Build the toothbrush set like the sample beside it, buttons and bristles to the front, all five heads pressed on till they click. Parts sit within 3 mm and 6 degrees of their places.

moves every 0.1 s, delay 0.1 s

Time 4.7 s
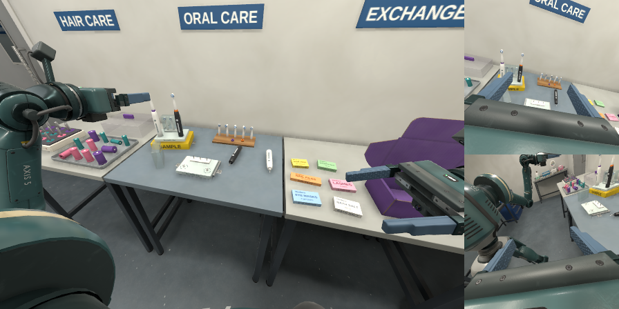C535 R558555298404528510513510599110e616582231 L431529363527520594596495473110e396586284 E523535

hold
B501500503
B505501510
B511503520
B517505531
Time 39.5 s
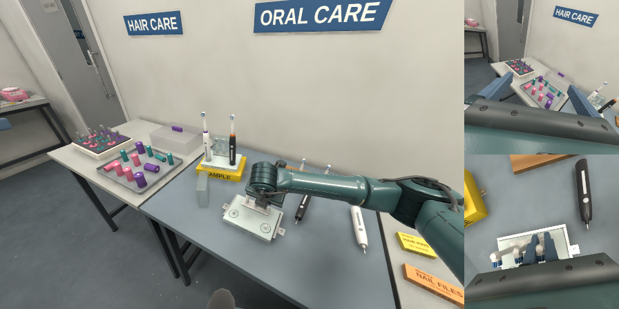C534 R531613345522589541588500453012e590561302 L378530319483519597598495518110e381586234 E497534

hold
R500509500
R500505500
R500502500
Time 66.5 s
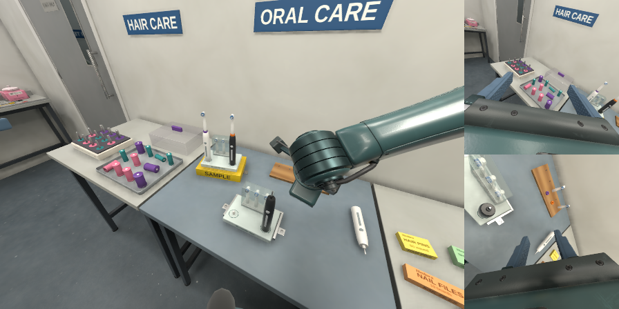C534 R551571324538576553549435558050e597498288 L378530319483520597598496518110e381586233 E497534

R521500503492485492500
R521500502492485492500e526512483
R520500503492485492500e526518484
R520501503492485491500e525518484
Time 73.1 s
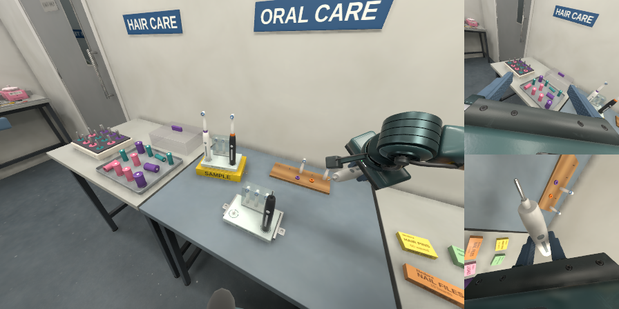C534 R581567334533578554477451584027e627528268 L378530319483520597598496518110e381586233 E497534

R477493502508515508500
R476497502508515508500e483488525
R475498502508515508500
R474499502509514508500
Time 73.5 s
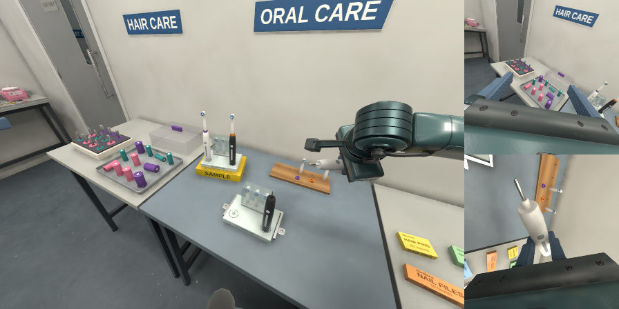C534 R571564335536575555503440580027e619523278 L378530319483520597598496518110e381586233 E497534

R474500502509514509500
R475500502509514509500
R475500502509514509500e475489522
R475499502509515509500e473481519
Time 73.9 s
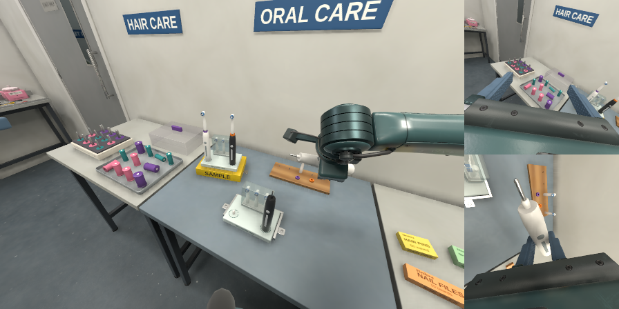C534 R560564335539573557526432569027e610520289 L378530319483520597598496518110e381586233 E497534

R474498502509515509500e471476517
R474499502509514509500e469476515
R475500502510514509500e468475512
R475500502510514509500e467476510
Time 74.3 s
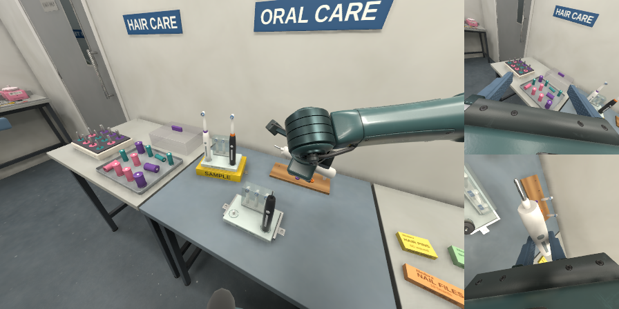C534 R549564336542570558549429551027e596510295 L378530319483520597598496518110e381586233 E497534

R474499502510513509500e465476507
R475499502510513509500e465479506
R475499502510514509500e467489508
R475499502510513510500e467490506
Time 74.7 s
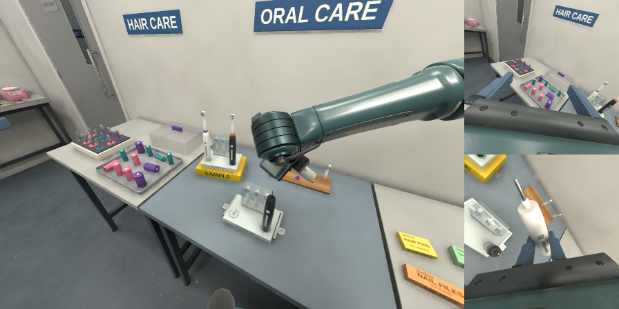C534 R538563337545567559566430528027e582502298 L378530319483520597598496518110e381586233 E497534

R474500502511513509500e467491506
R474499501511513509500e468495506
R474499501511513509500e468495504
R475499502511512510500e467492500
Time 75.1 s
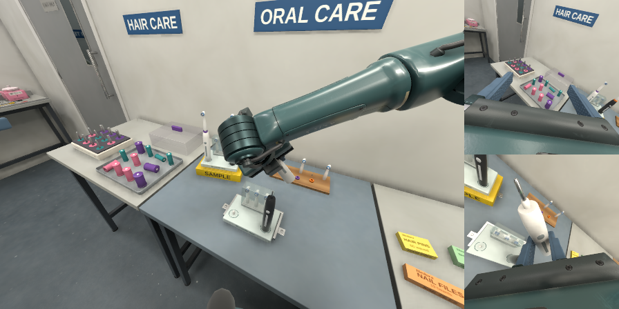C534 R527563338548564560578438503027e567499301 L378530319483520597598496518110e381586233 E497534

R475499502511512509500e469496501
R475499502511512509500e469499501
R475500502511512510500e467495496
R475499502511512510500e468496495
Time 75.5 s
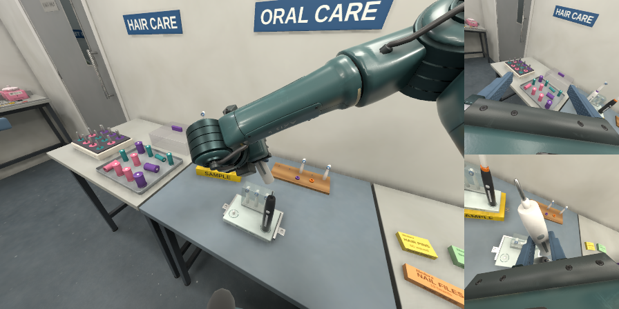C534 R516563339551561561584451479027e553497300 L378530319483520597598496518110e381586233 E497534

R475500502511512509500
R476504502512512509500
R479511502512511510500
R485523501512511510500
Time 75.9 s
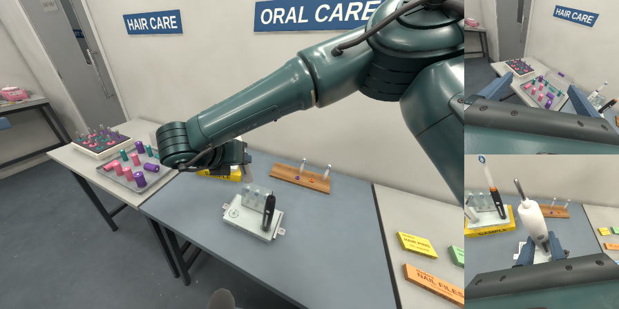C534 R505564340554558561584468456027e541500300 L378530319483520597598495518110e381586233 E497534

R491536500512511509500
R496547500512510509500
R499551500511509509500
R500549500509508508500e489536510
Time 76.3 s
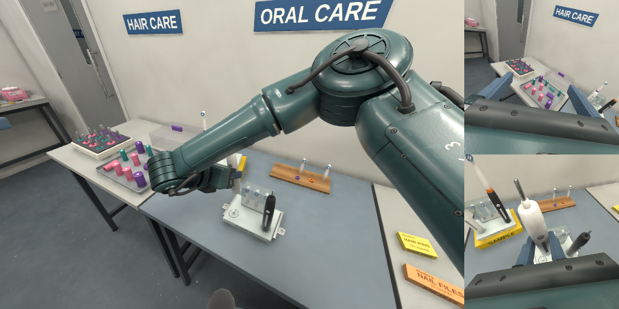C534 R502581340556554562579489439027e533512304 L378530319483520597598495518110e381586233 E497534

R500544500507507506500
R500534500504504504500
R500523500
R500511500
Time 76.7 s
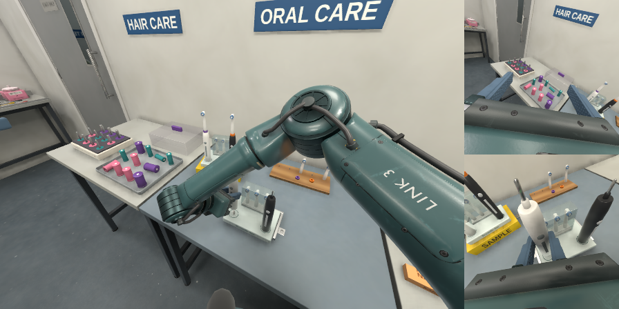C534 R502598340557553562574500432027e530524306 L378530319483520597598496518110e381586233 E497534

hold
hold
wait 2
R501501499
R501503499
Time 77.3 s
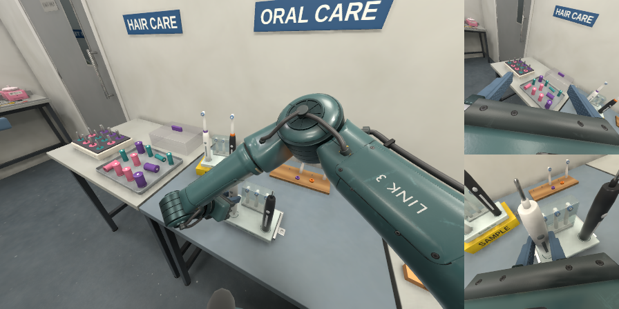C534 R502600340557553562574500432027e530524306 L378530319483520597598496518110e381586233 E497534

R501505499
R500507500e503511503
R500508500e504514504
R500508500e503512503
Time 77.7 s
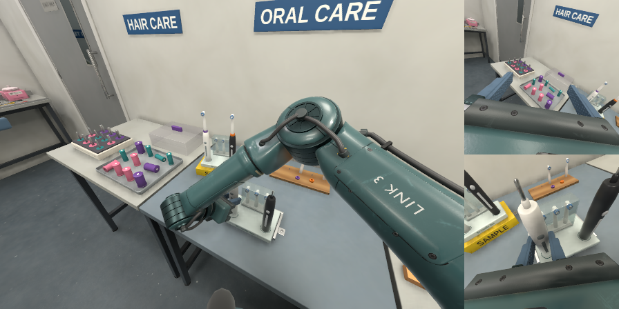C534 R502602340557553563574500432027e531528307 L378530319483520597598495518110e381586233 E497534

R500508499e502510502
R500507499e500508501
Re499503500
R500501499
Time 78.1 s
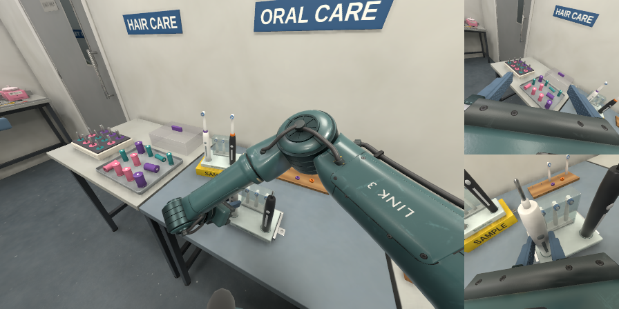C534 R502605340557553563574500432027e531531307 L378530319483520597598496518110e381586233 E497534

hold
hold
R500501499499500500519
hold
R500500500
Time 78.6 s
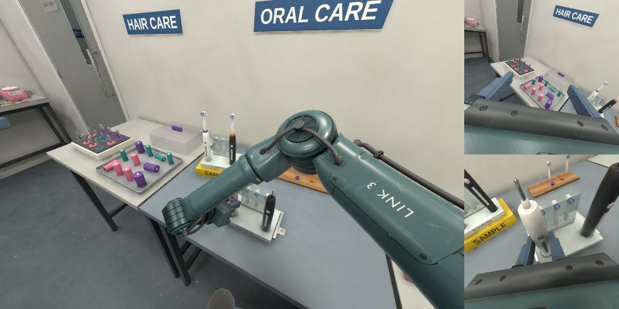C534 R502605340557553562574500433035e531531307 L378530319483520597598496518110e381586233 E497534

hold
hold
hold
R499495498
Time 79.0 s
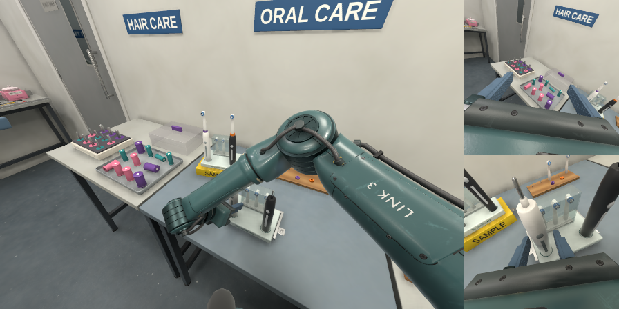C534 R502605340557553562574500433046e531531307 L378530319483520597598496518110e381586233 E497534

R495488495
R492477492
R491465490498499501500
R494455493496497502500
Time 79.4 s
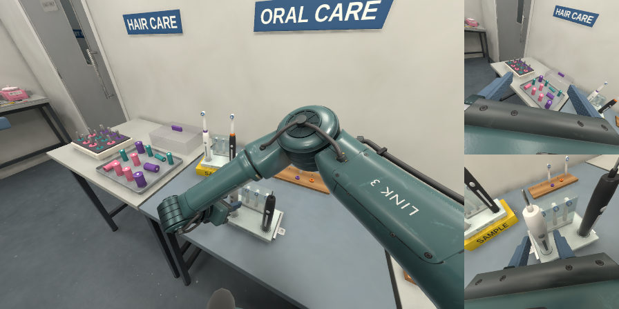C534 R500598337557554562574499433046e531525307 L378530319483520597598496518110e381586233 E497534

R499450498493495502500
R510454507492493503500e531458495
R524464516491492504500e542458494
R535478523491492504500e552472496
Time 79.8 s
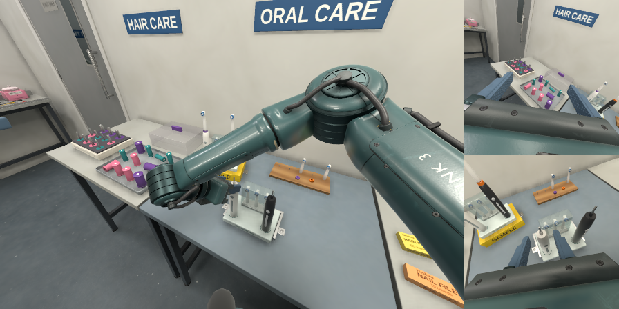C534 R502578338549562561580497440046e545508305 L378530319483520597598495518110e381586233 E497534

R542492528491493504500e558490500
R545500530492493503500e560504501
R545502530493493503500e557507497
R545502530493493503500e553506492
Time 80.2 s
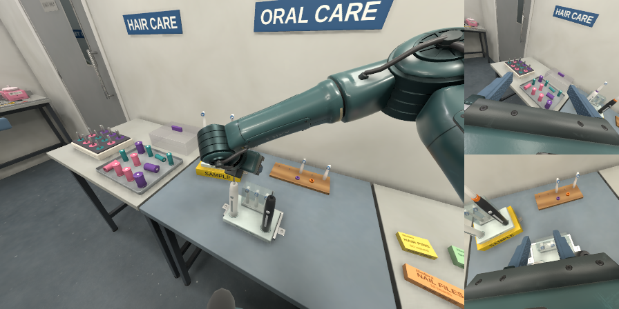C534 R520575350538572557586494450046e569507305 L378530319483520597598496518110e381586233 E497534

R545500530494493504500e549506489
R545501530494492504500e545507487
R545502530494492504500
R544505529494492503500
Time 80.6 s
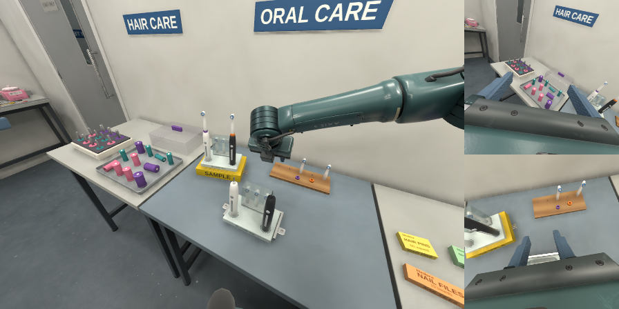C534 R539575363528580554592495460046e589510299 L378530319483520597598496518110e381586233 E497534

R543513528494493503500
R539523526494493503500
R535533523495494503500
R531539521496494503500
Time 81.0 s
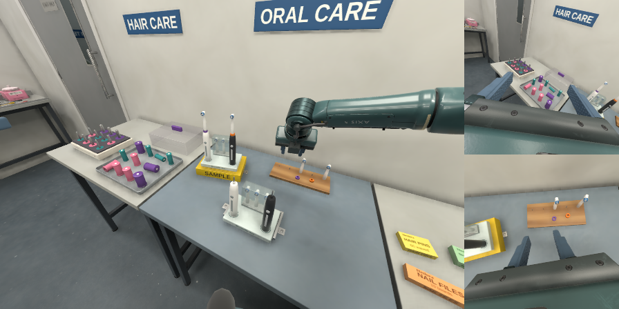C534 R557582375518586549595497470046e599519297 L378530319483520597598495518110e381586233 E497534

R528543519497495503500
R525543517497495503500e503522503
R522541515498496502500
R516535511499497501500
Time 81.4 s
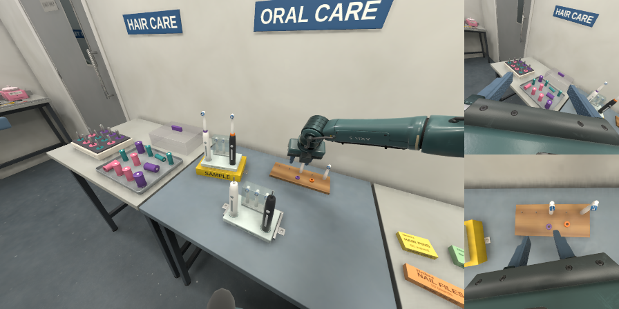C534 R569601383511589545597500478046e601529298 L378530319483520597598496518110e381586233 E497534

R508528505499498501500
R502516502
R500507500
hold
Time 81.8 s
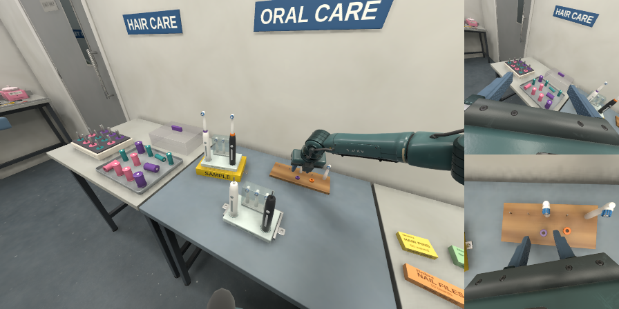C534 R572611385509589544598500480046e600534299 L378530319483520597598496518110e381586233 E497534

hold
hold
R501506502500500499490
R503512505
R503519507
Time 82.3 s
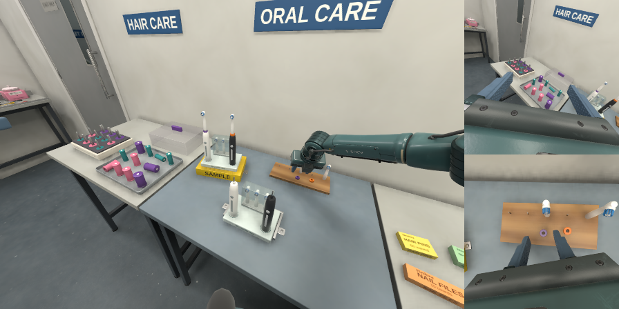C534 R572613385509589544598500480040e599535300 L378530319483520597598495518110e381586233 E497534

R502522507
R501519505
R500513504
R500506502
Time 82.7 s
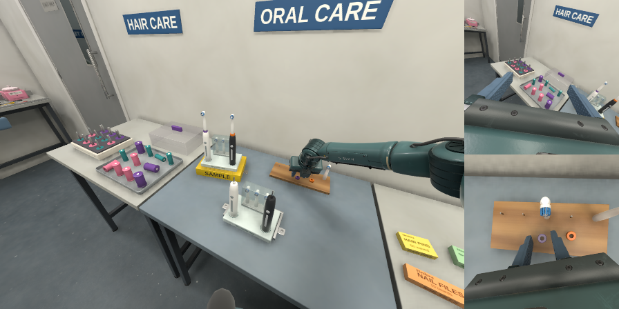C534 R573621388510589544598499480036e596540302 L378530319483520597598495518110e381586233 E497534

R500502501
hold
hold
R500500500500500500497
hold
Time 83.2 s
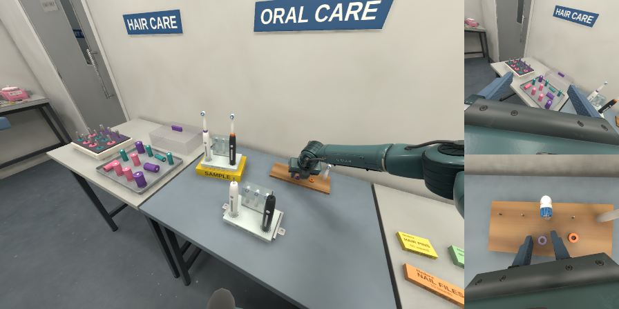C534 R573622388510589544598499480036e596541302 L378530319483520597598496518110e381586233 E497534

R500500500500500500497
hold
R500500500500500500497
hold
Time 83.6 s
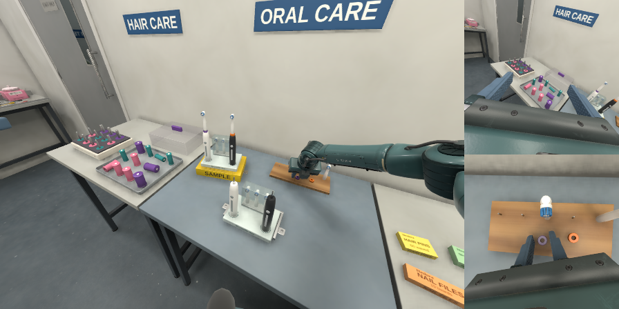C534 R573622388510589544598499480027e596541302 L378530319483520597598496518110e381586233 E497534

R500500500500500500497
hold
R500500500500500500497
hold
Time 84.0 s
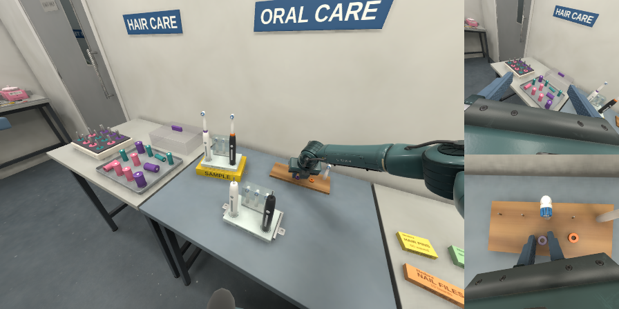C534 R573622388510589544598499480024e596541302 L378530319483520597598496518110e381586233 E497534

R500500500500500500497
hold
R500500500500500500497
hold
R500499500500500500497
R499492499
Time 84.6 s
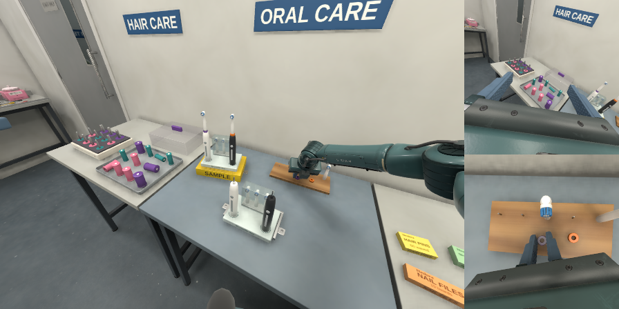C534 R573622388510589544598499480018e596541302 L378530319483520597598496518110e381586233 E497534

R497483497
R486477491
R475475483e503478497
R466474477
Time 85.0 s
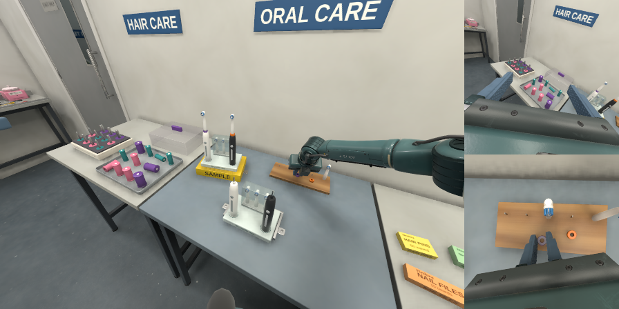C534 R569615386509589545598500480018e597534301 L378530319483520597598496518110e381586233 E497534

R463474475
R462475475
R462475475
R462475474
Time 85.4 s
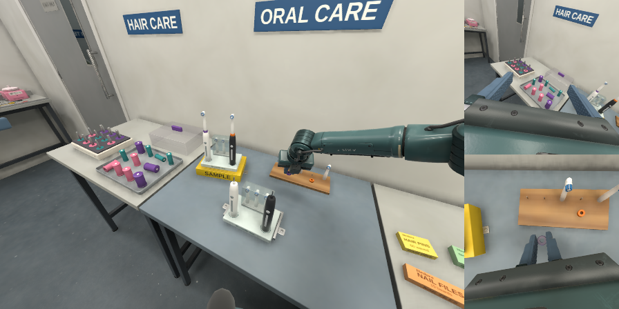C534 R553603375510589545598500480018e596526301 L378530319483520597598496518110e381586233 E497534

R462475474e488482503
R462474475e485479503
R462475475
R462475475
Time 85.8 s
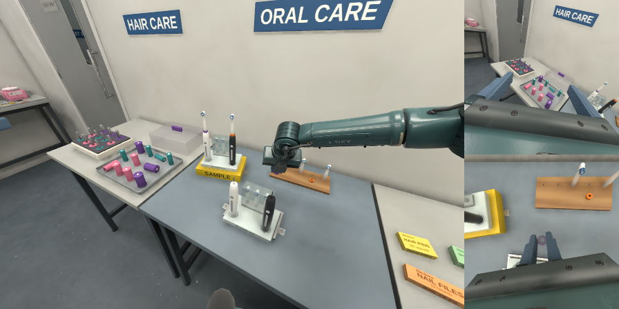C534 R537592364509589545598500480018e591518302 L378530319483520597598496518110e381586233 E497534

R462475475
R462474475
R462475475
R462475475
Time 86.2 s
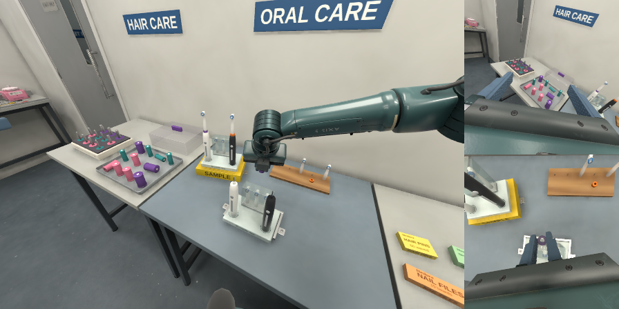C534 R520581353509589545598500480018e581512303 L378530319483520597598496518110e381586233 E497534

R463476475e471481501
R465480476
R469488479
R481501488500501500500
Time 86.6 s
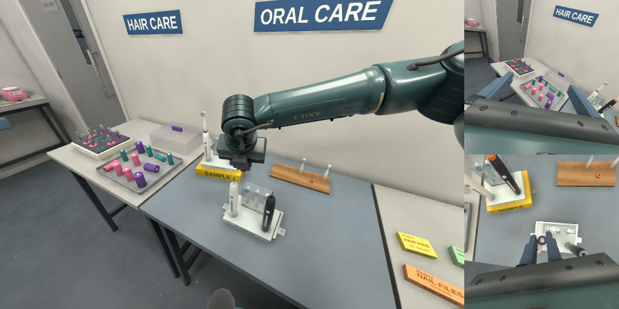C534 R505572342509589544598499480018e570505304 L378530319483520597598496518110e381586233 E497534

R493511496
R499511499500500500500
hold
hold
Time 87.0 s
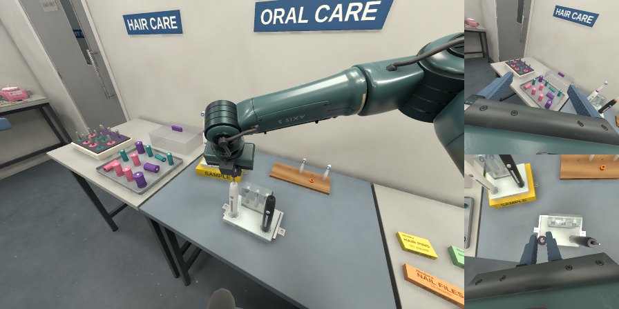C534 R501575340510589544598499480018e567507305 L378530319483520597598496518110e381586233 E497534

hold
R500505501
R500510502
R500513501
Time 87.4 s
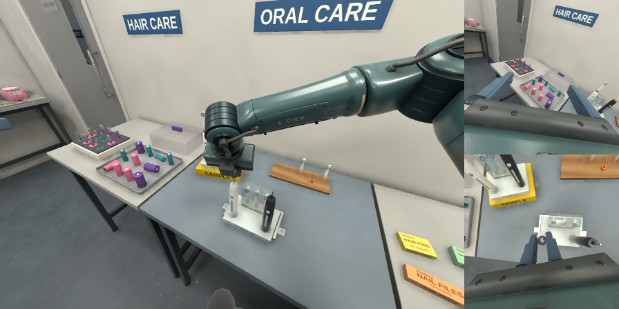C534 R501576340510589545598499480018e567508305 L378530319483520597598496518110e381586233 E497534

R500513501
R500511500
R500509500
R500507500
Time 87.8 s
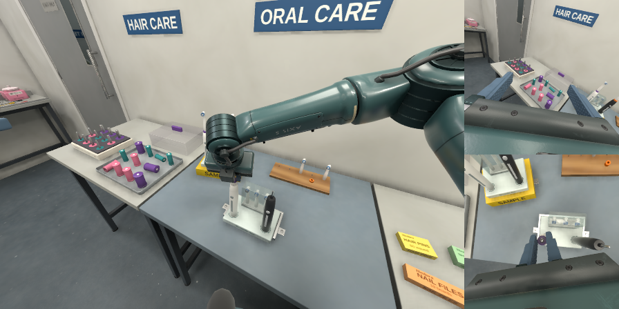C534 R501581341510589545598499480018e566510306 L378530319483520597598496518110e381586233 E497534

R500506500
R500504500
hold
hold
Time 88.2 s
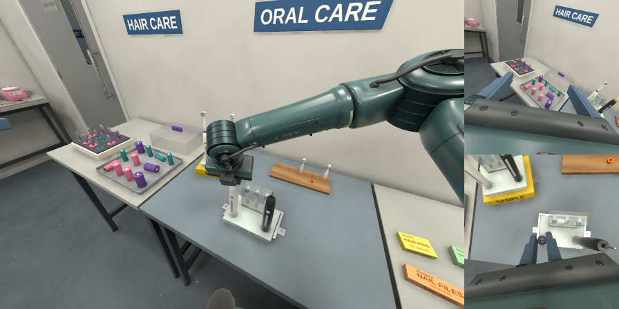C534 R501583341510589545598499480018e566511307 L378530319483520597598496518110e381586233 E497534

R500501500500500500518
hold
hold
hold
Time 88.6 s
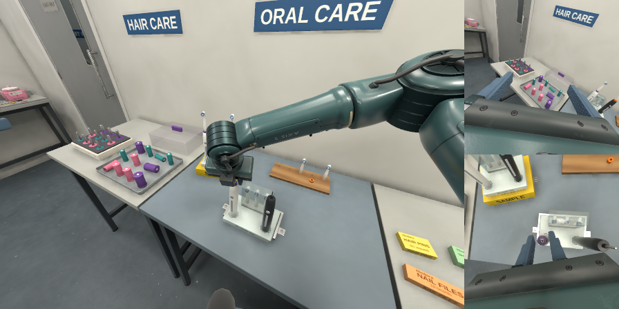C534 R501584340510589545598499480036e566511307 L378530319483520597598496518110e381586233 E497534

hold
hold
R500495500
R501486500
R507483508
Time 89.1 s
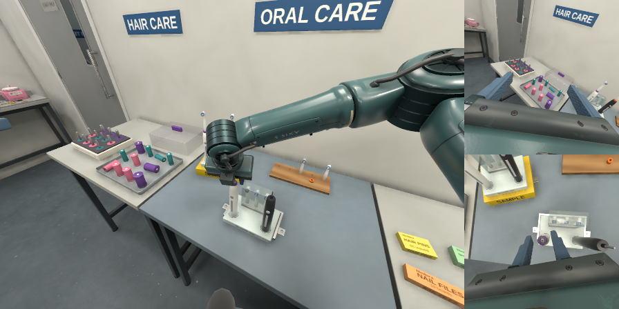C534 R502581340510589545598499480036e567510306 L378530319483520597598495518110e381586233 E497534

R518488521
R527498532
R533508537
R536514538
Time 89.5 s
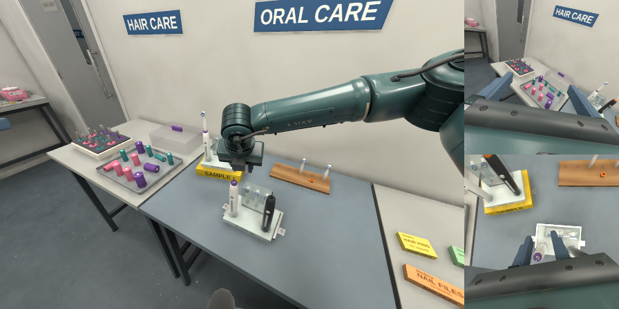C534 R512579352510589544598499480036e575512305 L378530319483520597598496518110e381586233 E497534

R539516536e521512498
R541516533e522511496
R543514530e524512495
R546514527e525513494
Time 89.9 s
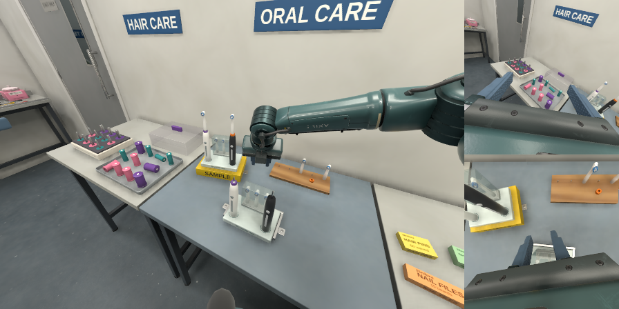C534 R529586367510589545598499480036e585517304 L378530319483520597598495518110e381586233 E497534

R547514524e525512492
R548514522e523513492
R549514519e523511490
R550516516
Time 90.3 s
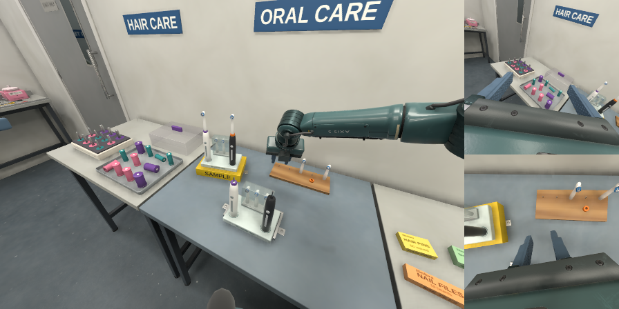C534 R550592377510589545598499480036e595522301 L378530319483520597598495518110e381586233 E497534

R550517512500500501500
R551519507
R551519504
R548521502
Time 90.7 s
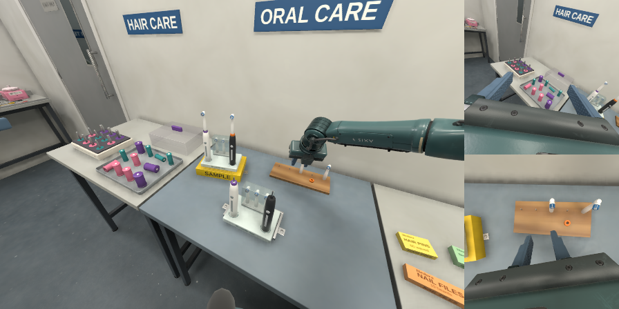C534 R572600380509589545598500480036e605528295 L378530319483520597598495518110e381586233 E497534

R544521501
R533521501e509508493
R517520500
R505515500
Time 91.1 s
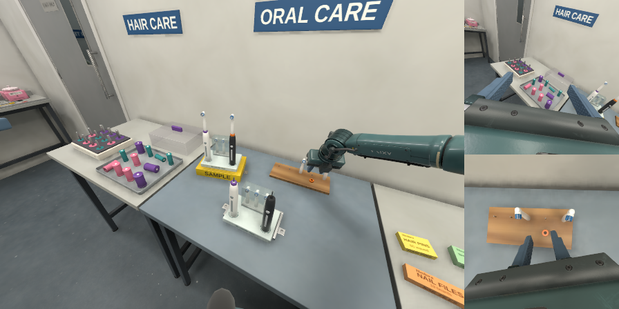C534 R586609381509589545598500480036e609533292 L378530319483520597598496518110e381586233 E497534

hold
hold
hold
hold
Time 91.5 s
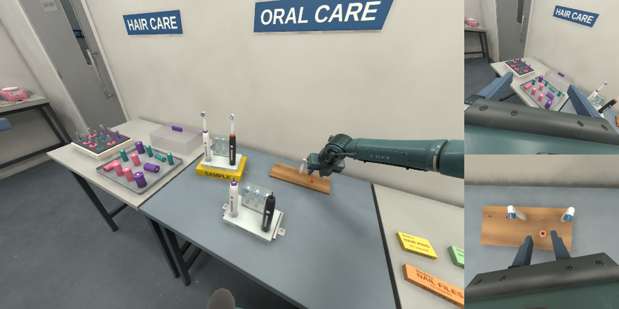C534 R586611381509589545598500480036e609534292 L378530319483520597598496518110e382586233 E497534

hold
R499500501
hold
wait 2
R502506501500499500500
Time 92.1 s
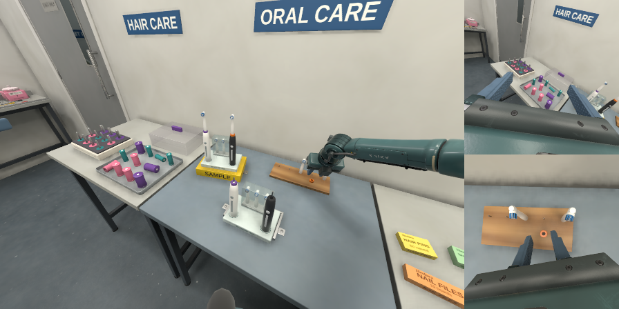C534 R586611381509589545598500480036e609534293 L378530319483520597598496518110e382586233 E497534

R503513503499499500500
R502520505
R501522506
R501519505
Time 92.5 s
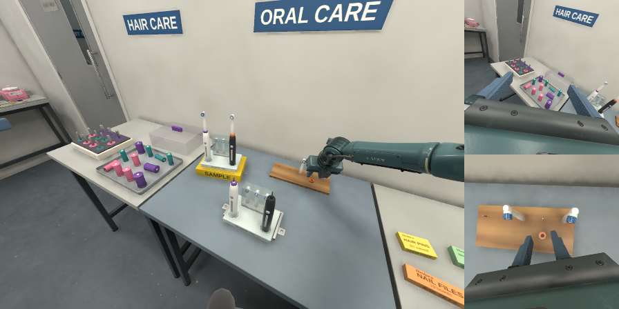C534 R587618382509589544598500480036e606538295 L378530319483520597598496518110e381586233 E497534

R501513504
R500507502
hold
hold
